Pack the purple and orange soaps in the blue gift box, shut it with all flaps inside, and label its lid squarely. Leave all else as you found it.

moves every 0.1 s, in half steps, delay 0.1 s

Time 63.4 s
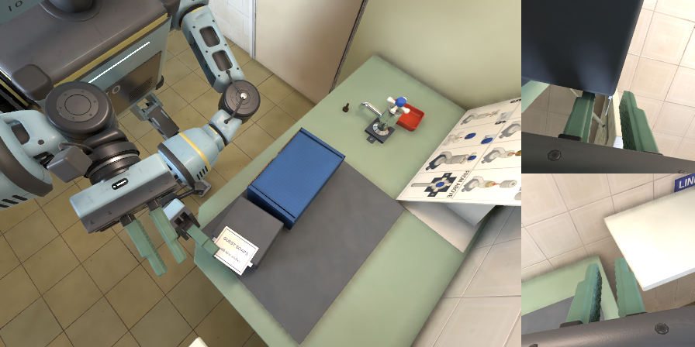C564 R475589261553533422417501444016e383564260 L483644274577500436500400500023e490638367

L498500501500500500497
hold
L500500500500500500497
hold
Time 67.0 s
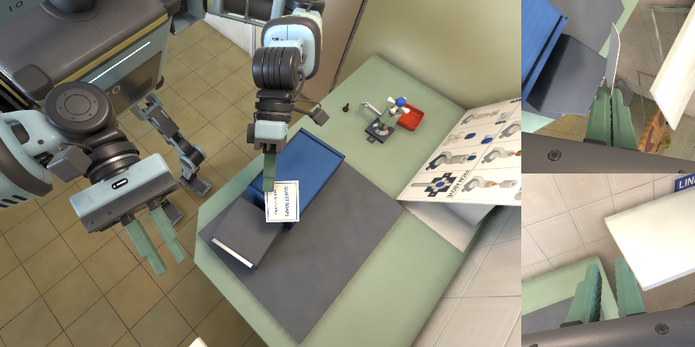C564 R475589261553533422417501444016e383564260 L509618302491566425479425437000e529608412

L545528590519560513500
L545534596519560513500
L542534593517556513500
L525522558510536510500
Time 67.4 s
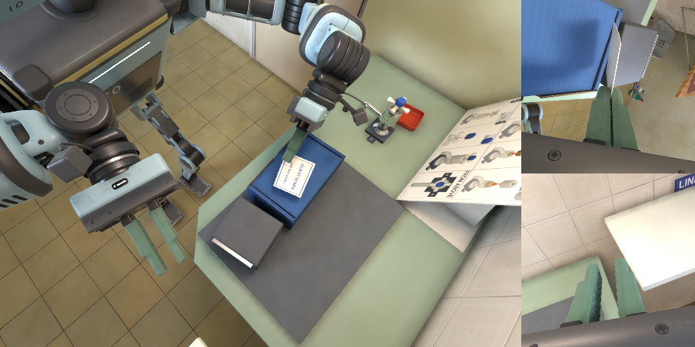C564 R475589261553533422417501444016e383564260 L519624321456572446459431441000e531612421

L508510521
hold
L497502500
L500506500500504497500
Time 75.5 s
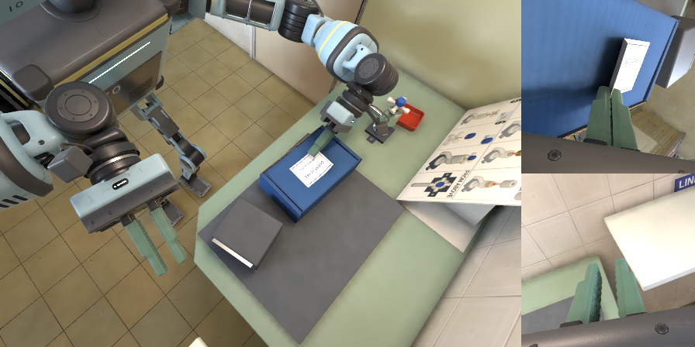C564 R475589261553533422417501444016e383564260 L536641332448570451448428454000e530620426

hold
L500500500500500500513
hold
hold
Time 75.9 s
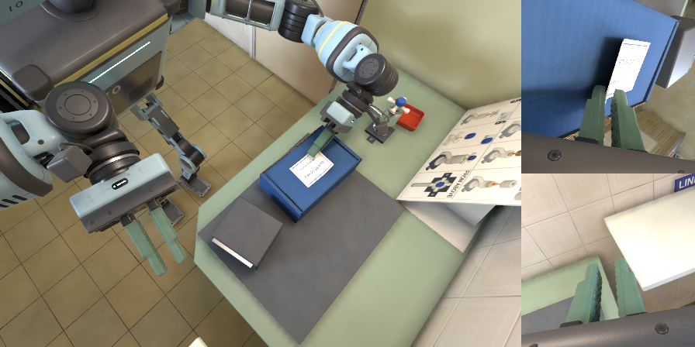C564 R475589261553533422417501444016e383564260 L536641332447570451448428454013e530620426

hold
hold
hold
L501498502
L502496503
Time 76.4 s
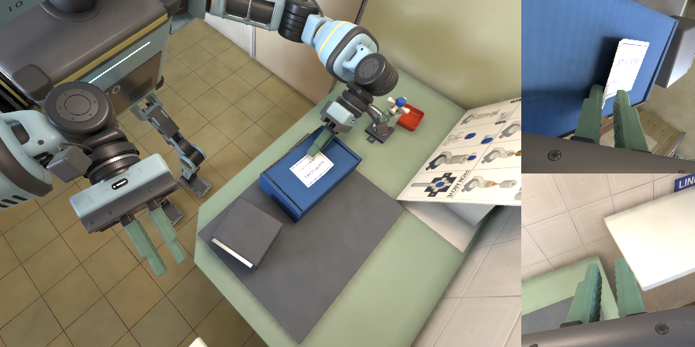C564 R475589261553533422417501444016e383564260 L536641332447570451448428454013e530620426

L506496505
L510496510
L515496514
L518496514
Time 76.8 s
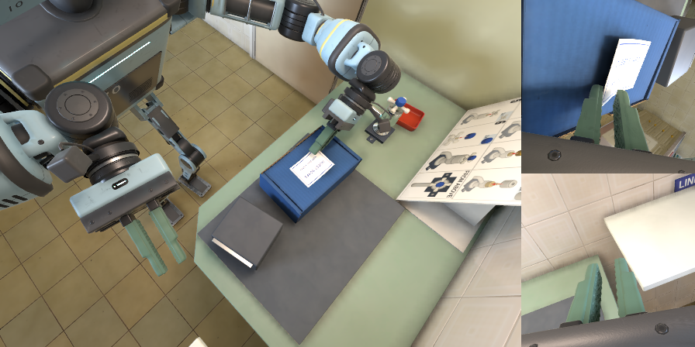C564 R475589261553533422417501444016e383564260 L537640334448570451448428454013e530620426

L519494516
L519494516
L513496511
hold
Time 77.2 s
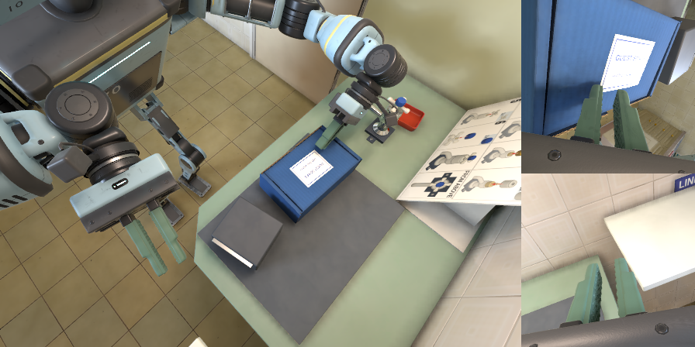C564 R475589261553533422417501444016e383564260 L541639337448570451448428454013e530619427

hold
hold
L483498473509504491500
L463496445520506483500
L454494432524506478500e497462428
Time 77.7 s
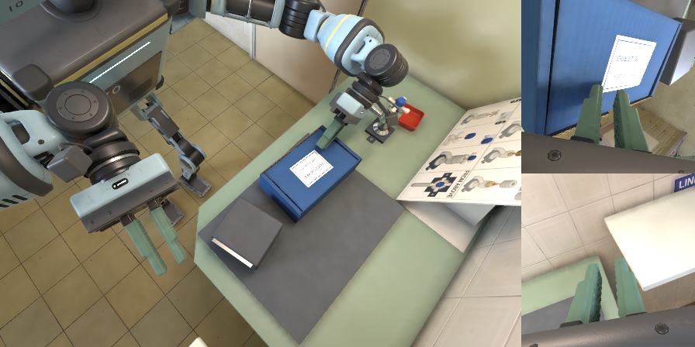C564 R476589261553533422417501444016e383564260 L540639336449572453446430453013e530618426

L458498434524506478500
L461508439522506479500
L463520445520504480500
L478524466511502487500
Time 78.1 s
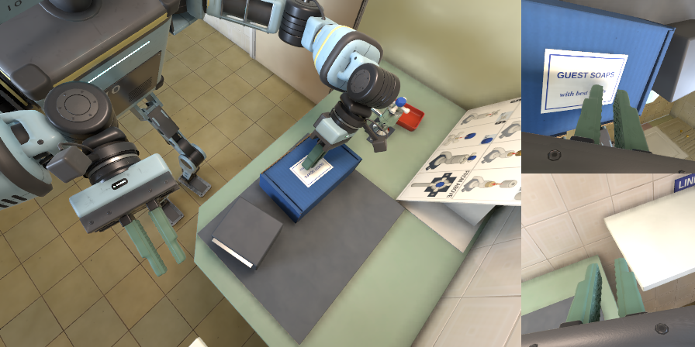C564 R475589261553533422417501444016e383564260 L531639322459586469434449445013e528611409

L492522489
L501516502500500500500
L501510502
L501498502
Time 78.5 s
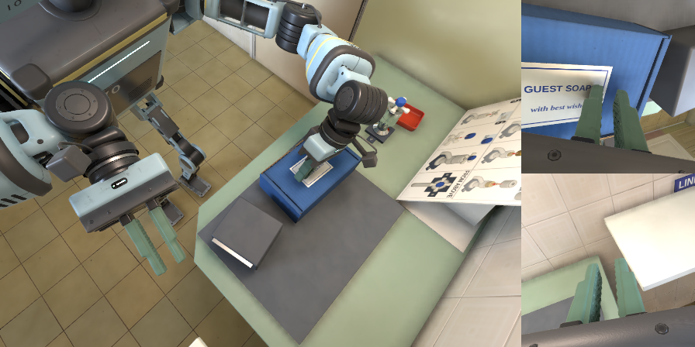C564 R475589261553533422417501444016e383564260 L528642317464589473431455444012e527610403

L506490505
L518490514
L526500523
L519514516
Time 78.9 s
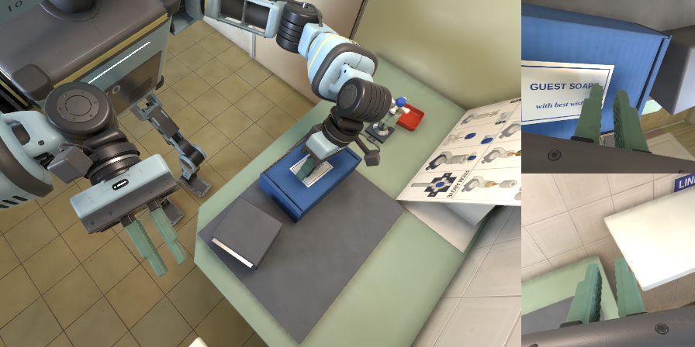C564 R475589261553533422417501444016e383564260 L530640318464590474431456443013e527610404

L506520505
L500514500
L500510500
L501500502e503490500
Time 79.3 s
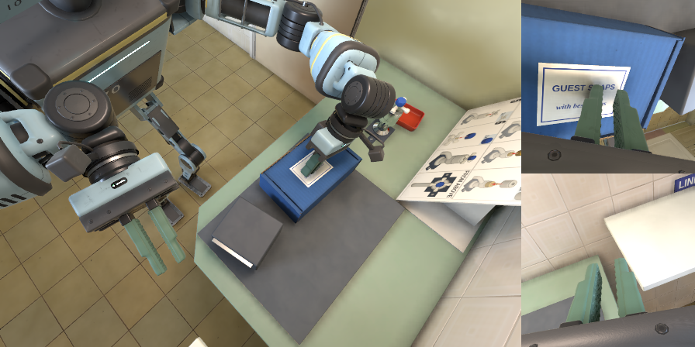C564 R475589261553533422417501444016e383564260 L532642321464589474431455443013e527611406

L505490504
L518490514
L525500521
L519514516
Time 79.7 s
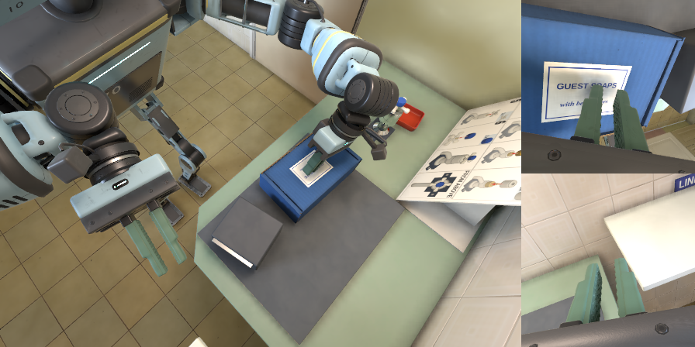C564 R475589261553533422417501444016e383564260 L534640322464590474431456443013e528609407

L506520505
hold
L502510499
L503500500
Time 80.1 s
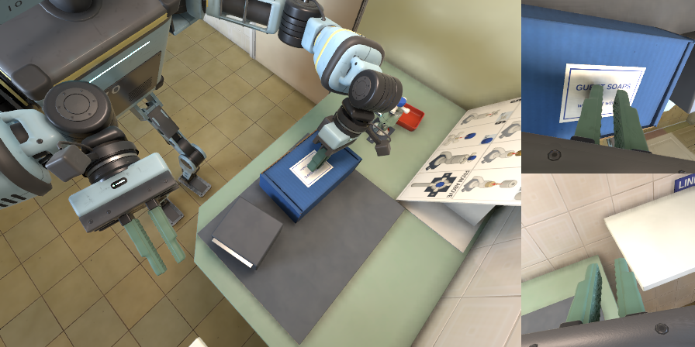C564 R475589261553533422417501444016e383564260 L536642324464589473431455444013e528610408

L505490504
L517492513
L525500521
L519514516
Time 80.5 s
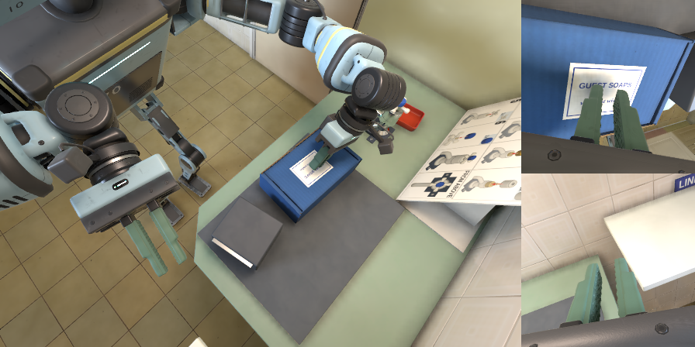C564 R475589261553533422417501444016e383564260 L538640325464589474431455443013e528609408

L506520505
hold
L500510500
L500500500
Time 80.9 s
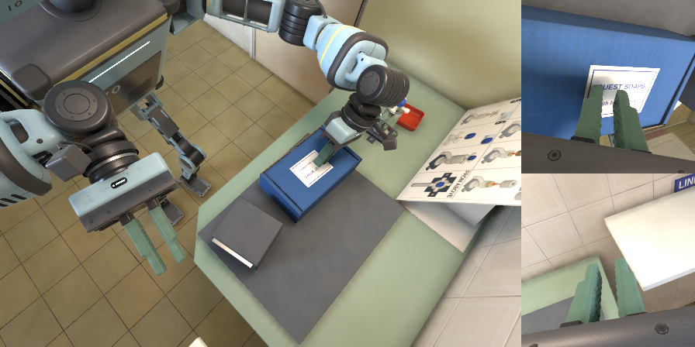C564 R475589261553533422417501444016e383564260 L540642327464589473431455444013e529610410

L500486500
L503466500
L504454502
L501468502
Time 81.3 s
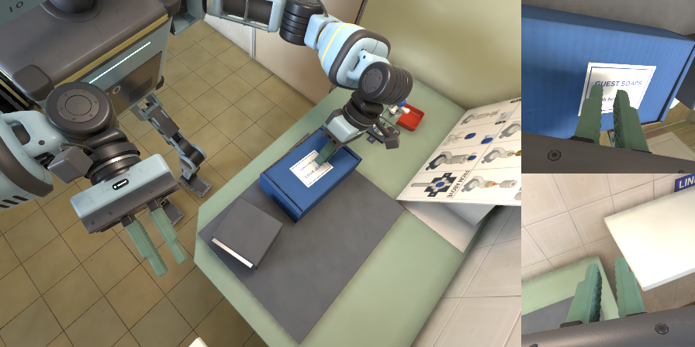C564 R475589261553533422417501444016e383564260 L541638327464589474431455443013e529608409

L500490500
hold
hold
L506468505500500500540e500476497
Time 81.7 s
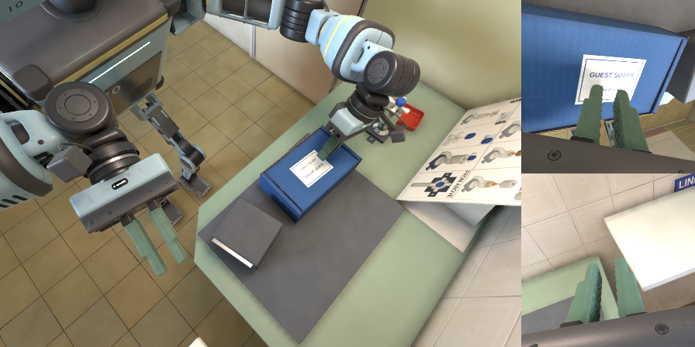C564 R475589261553533422417501444016e383564260 L541634328464589474431455443013e529606409

L511436509500500500540e499458496
L515422511500500500540
L513434511503500500534
L509456506500500500500
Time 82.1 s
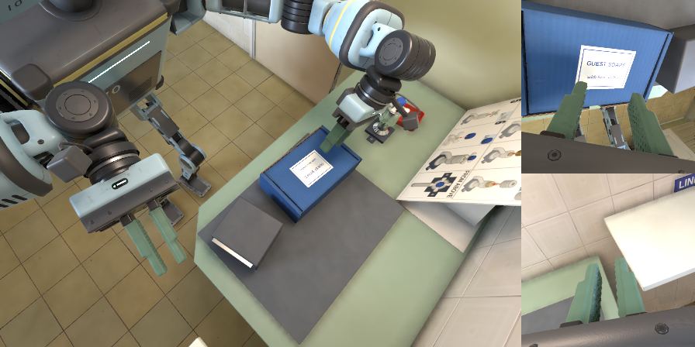C564 R475589261553533422417501444016e383564260 L543624329463589474431455443050e528600408

hold
hold
L500500500
hold
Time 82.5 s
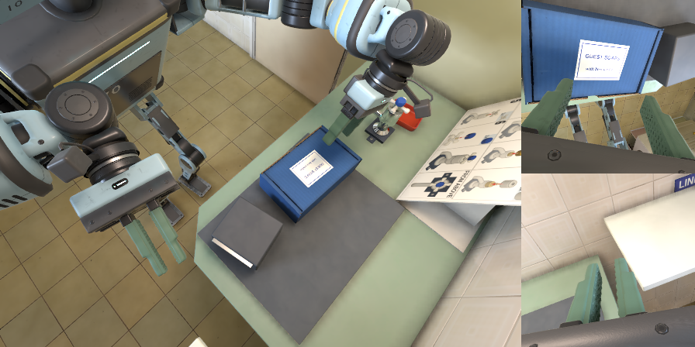C564 R475589261553533422417501444016e383564260 L544618330463589474431455443070e528597407

hold
hold
hold
hold
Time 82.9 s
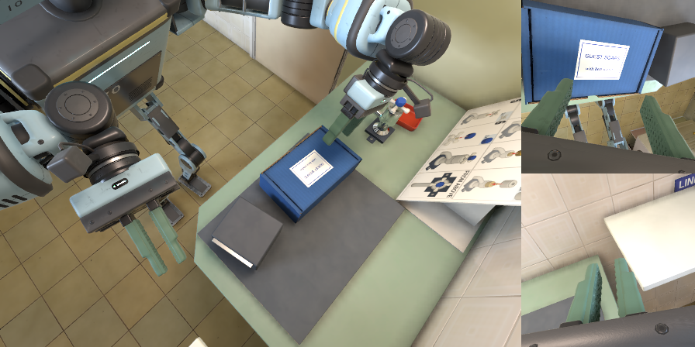C564 R475589261553533422417501444016e383564260 L544618330463589474431455443070e528597407

hold
hold
hold
hold
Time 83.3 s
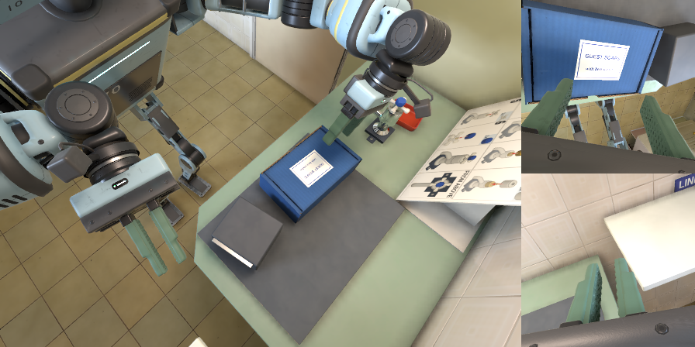C564 R475589261553533422417501444016e383564260 L544618330463589474431455443070e528597407

done
